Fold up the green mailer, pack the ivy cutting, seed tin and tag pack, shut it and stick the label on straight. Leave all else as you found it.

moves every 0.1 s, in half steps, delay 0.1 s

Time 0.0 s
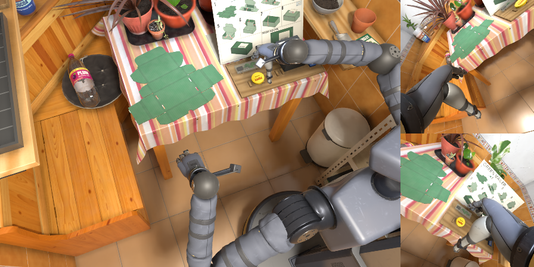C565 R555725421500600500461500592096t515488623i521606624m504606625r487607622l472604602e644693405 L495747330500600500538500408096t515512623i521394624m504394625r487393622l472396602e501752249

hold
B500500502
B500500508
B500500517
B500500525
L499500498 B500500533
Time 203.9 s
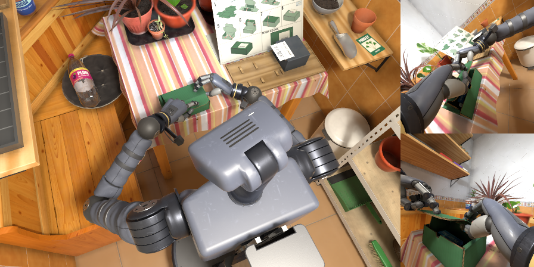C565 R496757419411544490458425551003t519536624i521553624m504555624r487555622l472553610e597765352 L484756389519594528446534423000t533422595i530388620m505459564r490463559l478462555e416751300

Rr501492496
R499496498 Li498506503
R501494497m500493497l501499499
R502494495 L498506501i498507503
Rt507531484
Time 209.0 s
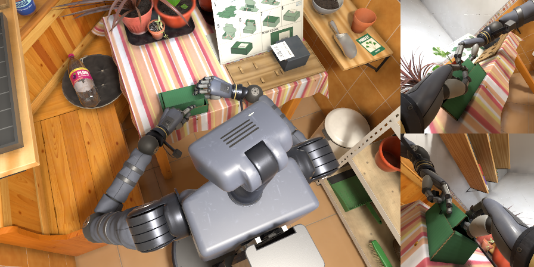C565 R496760416419555520443418494000t526542622i520560626m504552623r488551620l473553609e598765351 L482770394530582549457557430000t533422595i530390621m505459564r490463559l478462555e416755286

R499512498t495524487m501495498 Li497497499
hold
Li496497499
Rt494524487i500481493 L495496504
L490484497499500503500
Ri499483494m500496498 L483466489496504506500i497498499
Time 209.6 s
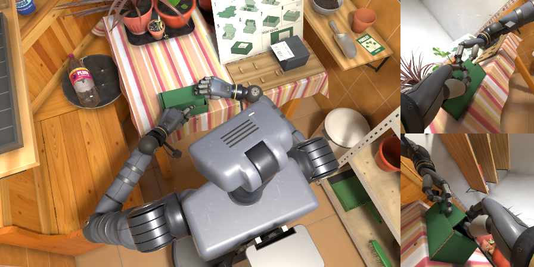C565 R496760416419555520443418493000t526542622i521560626m504552623r488551620l473553609e598765351 L482770393530582549457557430000t533422595i529390621m505459564r490463559l478462555e416755286

L470452494493510511500
R499510496t495521490i500485495 L459444509493516515500i501502501e448436537
R495504487t498509496i501494498m501498499 L455452528489516517500i502502501e457436550
R493496475t501499500i501501500m501500500r500501500l500501500 L459468539485512516500i502502501
R495492481t501498500i500502500m500502500r500502500l500502500e518494502 L473492531487508511500
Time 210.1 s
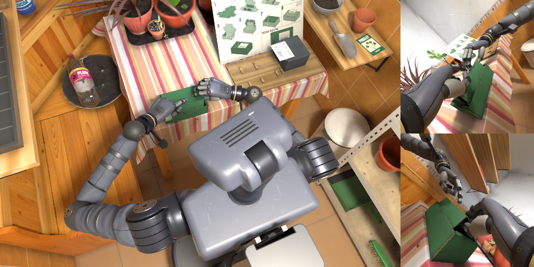C565 R495760414419556519442419493000t525541622i520560626m504552623r488551620l473553609e598765351 L472758396524589540442546432000t533422595i528390621m505459564r490463559l478462555e406742293

R499492492t500501499i501501500m500501500r500501500l500501500 L489516517492502507500
R504494500t500500499i500502500m500502500r500502500l500502500 L496520508495500504500
R507498502t499498499i500503500m500504500r500504500l500503500 L497510503
R515498505t494492501i500506500m500508501r500509501l500508500
R524498508t491490502m500508502r500510501 Lt499500500
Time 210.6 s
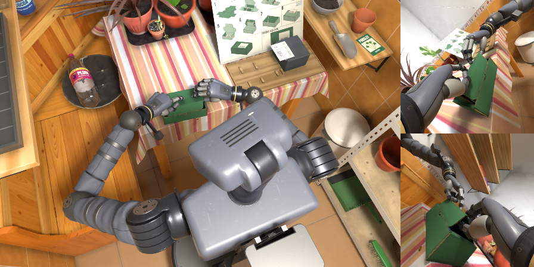C565 R496758412420557519441419493009t526537622i520564626m504556623r488555620l473556609e601764351 L469760399520592534439539431000t533422594i528390621m505459564r490463559l478462555e405738300

R534498511t489491502i501501500m500506502r500507501l500508500 L503500501
R540500511t491495501i501498500r500504501l500506501
R541500512t497500500 L500500500
R541502512t500502500i500498499m500501500
R529502508
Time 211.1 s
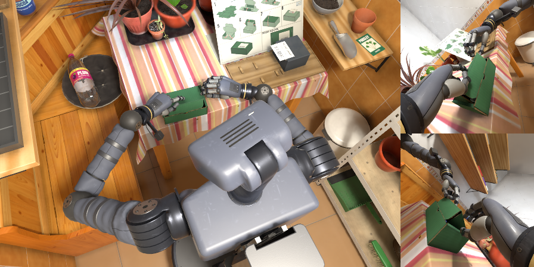C565 R506758415420557519441419493022t514527624i521566626m504564625r488565621l473567610e605762350 L469760399520592534439539431000t532422594i528390621m505459564r490463559l478462555e405738300

R512500504i500499500
hold
hold
R500500500
Lt501500501
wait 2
Lt500501500
L501500497
hold
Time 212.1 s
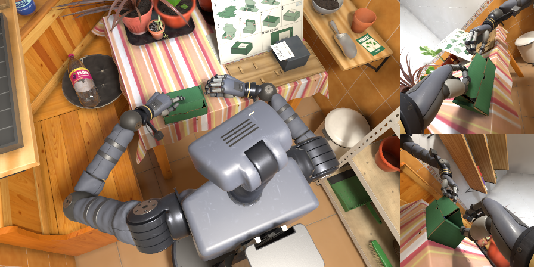C565 R509758416420557519441419493020t515529624i521564626m504564625r488565622l473567610e607762349 L469760399520592534439539431000t533422595i528390621m505459564r490463559l478462555e405738300

hold
R507492497 L501508497
R513484495 L502514493500502500500
R516480496 L501520491
R514482497 L502526493i501501500
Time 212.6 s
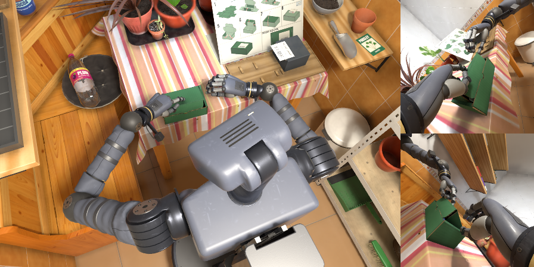C565 R510756416420557519441419493020t515529624i521564626m504564625r488565622l473567610e609761349 L470761398520592534438539432000t533422594i528389621m505459564r490463559l478462555e405739299

R514482497 L502526493498500501500
R514480497 L502524495i501503501
R516480496 L501522497i501503501
R516482496e522488500 L501520497
R514482497 L501518497i501503501
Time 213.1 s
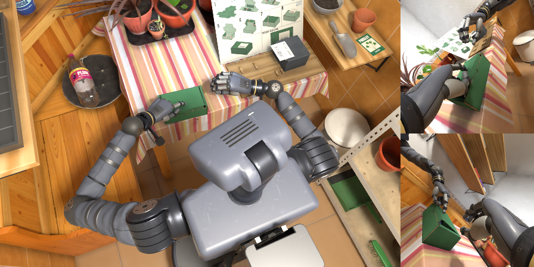C565 R514751415420557519441419493020t515529624i521564626m504564625r488565622l473567610e613759348 L470767397521592534438539432000t533422594i529389621m505459564r490463559l478462555e405741297

R514482497 L501514497
R514482497 L501502497i501504502
R514482497 L501486497
L502460493
R504496499 L502442489i500501500
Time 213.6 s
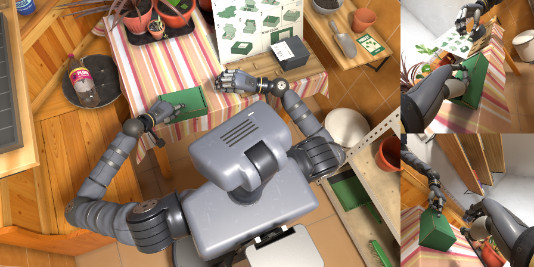C565 R518746414420557519441419493020t515529624i521564626m504564625r488565622l473567610e617756349 L470769396521592533438539431000t533422594i530391622m505459564r490463559l478462555e406741296

L501456491i499498499
L503482497
L502494499
hold
hold
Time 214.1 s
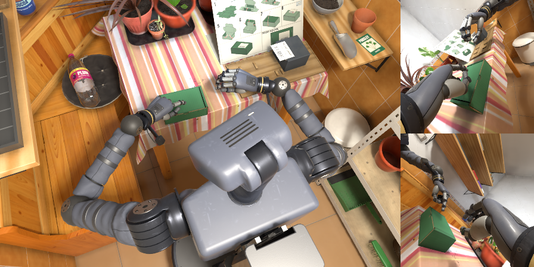C565 R519745414420557519441419493020t515529624i521564626m504564625r488565622l473567610e617756348 L471760394520592533438538431000t533422594i529391621m505459564r490463559l478462555e404738296

hold
Rt500496501i499506501m500497498r500499500
Rt500484502i498520502m500485486r500489493l501495498
Rt500471501i496529501m501480468r502475473l505480487
Rt501467498i495533497m502487461r502478458l507472469
Rt500475497m501495467r502490460l504481459
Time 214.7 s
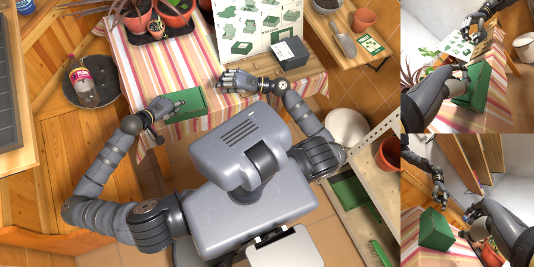C565 R519745414420557519441419493038t514513627i519584628m505548608r488550611l475558605e617756348 L471760394520592533438538431000t533422594i529391621m505459564r490463559l478462555e404738296

Rt500486497m501500483r500501477l501493469
Rm500499492r500501488l500501485
Rl500500496
R505500502500502500500t500504501i499496501r500500496l500501496 L496498501499502503500
R531502514496514501500i499495501 L475488514487510511500
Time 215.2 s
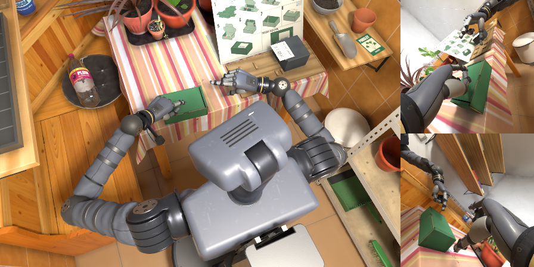C565 R519745414420557519441419493071t515488623i515604624m506543574r490540568l479539563e617756348 L471760394520592533438538431000t533422594i529391621m505459564r490463559l478462555e404738296

R559502525493524503500t500508501i500492500 L453476524474518521500
R573502528491528504500t500513500i500492499 L446468527469522526500
R573504528489528504500t500512500i500493499 L446468527469524526500
R571504529489528504500t500511500i500490500e526490460 L447468524469522525500
R571504531491528505500t500512500i500488500e525490463 L451472523472520523500
